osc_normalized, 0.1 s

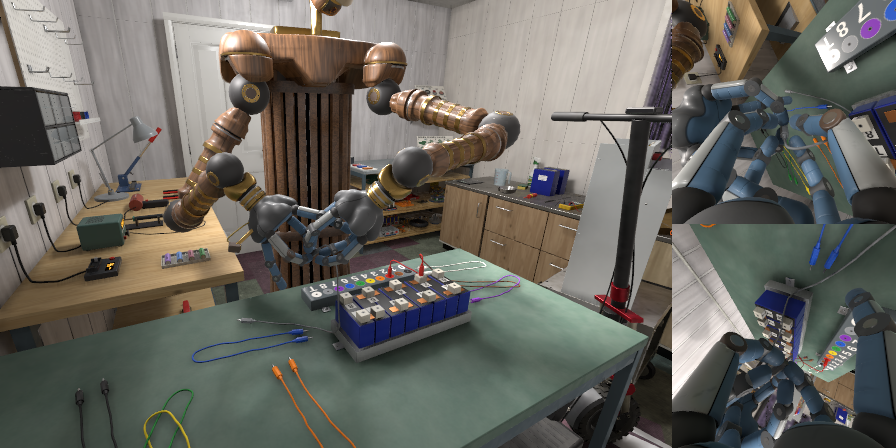R 556 -174 199, 35 61 -71, -85 52 3, 6, tips 0 -13 162, 116 0 177, 0 13 162, -116 0 177. L 562 -162 222, -35 -62 -71, -37 78 -50, 30, tips 0 25 179, 25 0 179, 0 -25 179, -25 0 179. Base. Camera 1236 -364 529, -89 32 -33, 34 94 1

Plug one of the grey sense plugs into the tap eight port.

[0.000, 0.000, 0.000, 0.000, 0.000, 0.000, 1.00, 0.000, 0.000, 0.000, 0.000, 0.000, 0.000, 0.000, 0.000, 0.000, 0.000, 0.000, 0.000, 0.000, 0.000, 0.000, 0.000, 0.000, 0.000, 0.78, 0.000, -0.015, 0.000, -0.019, 0.000, 0.000, 0.000, 0.016, 0.000, 0.016, 0.000, 0.000, 0.000, 0.000, 0.000]
